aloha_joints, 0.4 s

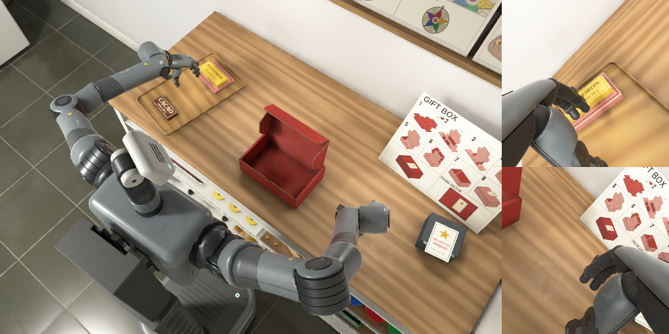R joints 2 134 -32 129 97 -20 32, 440 -442 989, -17 0 -98, 98 -1 -17, 55, tips 17 11 124, 27 82 125, 6 83 124, -16 82 121. L joints 24 74 -30 93 75 -46 2, 617 428 920, 1 1 -100, -96 28 -1, 71, tips 17 -3 124, 28 -90 125, 6 -90 125, -16 -90 121. Torso joints 681. Base. Camera -131 -463 2245, 37 30 -88, 58 -82 -3
[0.411, 1.294, -0.528, 1.628, 1.302, -0.810, 0.032, 0.74, 0.017, -0.003, 0.124, 0.028, -0.090, 0.125, 0.006, -0.090, 0.125, -0.016, -0.090, 0.121, 0.036, 2.339, -0.554, 2.251, 1.688, -0.348, 0.562, 0.57, 0.017, 0.011, 0.124, 0.027, 0.082, 0.125, 0.006, 0.083, 0.124, -0.016, 0.082, 0.121, 0.681, 0.000, 0.000, 0.000]

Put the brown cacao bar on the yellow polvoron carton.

[0.029, 1.628, -0.365, 1.882, 1.487, -0.586, 0.049, 0.74, 0.017, -0.003, 0.124, 0.028, -0.090, 0.125, 0.006, -0.090, 0.125, -0.017, -0.090, 0.121, 0.042, 2.343, -0.556, 2.251, 1.698, -0.350, 0.554, 0.57, 0.017, 0.011, 0.124, 0.027, 0.082, 0.125, 0.006, 0.083, 0.124, -0.016, 0.082, 0.121, 0.680, 0.000, 0.000, 0.000]
